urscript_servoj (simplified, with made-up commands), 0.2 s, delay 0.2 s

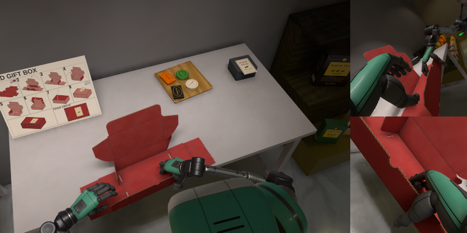R joints 28 43 -34 130 27 -80 37, 451 -123 15, 0 2 -100, 96 26 0, 93, tips 15 -7 125, 21 101 126, 3 101 123, -12 98 122, -28 98 106. L joints 26 46 -13 100 127 -70 -74, 470 143 124, 8 -72 -69, -7 69 -72, 55, tips 15 -12 124, 22 -82 125, 4 -81 126, -12 -82 122, -27 -84 109. Torso joints 190. Base. Camera -18 216 1174, 50 -37 -78, -59 -81 1
right: servoj([0.4815, 0.7537, -0.6012, 2.2641, 0.4685, -1.3891, 0.6382])
right: rq_move(8)
right: set_thumb([0.015, -0.007, 0.125])
right: set_index([0.021, 0.101, 0.126])
right: set_middle([0.003, 0.101, 0.123])
right: set_ring([-0.012, 0.098, 0.122])
right: set_little([-0.028, 0.098, 0.106])
left: servoj([0.4602, 0.8012, -0.2222, 1.7452, 2.2089, -1.2204, -1.2854])
left: rq_move(110)
left: set_thumb([0.015, -0.012, 0.124])
left: set_index([0.022, -0.082, 0.125])
left: set_middle([0.004, -0.081, 0.126])
left: set_ring([-0.012, -0.082, 0.122])
left: set_little([-0.027, -0.084, 0.109])
set_torso([0.190])
set_base([0.000, 0.000, 0.0000])

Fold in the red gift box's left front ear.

right: servoj([0.4965, 0.7365, -0.6159, 2.2098, 0.5153, -1.4047, 0.6116])
right: set_thumb([0.015, -0.005, 0.124])
right: set_index([0.021, 0.103, 0.125])
right: set_middle([0.004, 0.100, 0.125])
right: set_ring([-0.013, 0.097, 0.122])
left: servoj([0.3346, 0.7696, -0.2309, 1.8012, 2.1970, -1.1789, -1.3721])
left: rq_move(109)
left: set_index([0.021, -0.082, 0.125])
left: set_middle([0.004, -0.082, 0.126])
left: set_ring([-0.012, -0.083, 0.122])
set_base([0.000, 0.000, -0.0003])
